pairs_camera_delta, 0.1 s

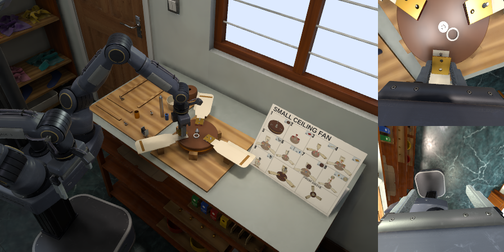R -339 161 991, 1 72 69, -39 64 -66, 110. L -33 20 1538, 1 72 70, 33 66 -68, 39. Base. Camera 1201, -1 -72 -69

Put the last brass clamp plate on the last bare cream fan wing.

R: position x=+0 y=+0 z=+0 | L: position x=+1 y=+0 z=+2 rotation rx=+0.0 ry=-0.1 rz=+0.0 grip=-10 | base forward=+0 left=+0 turn_left=+0.0
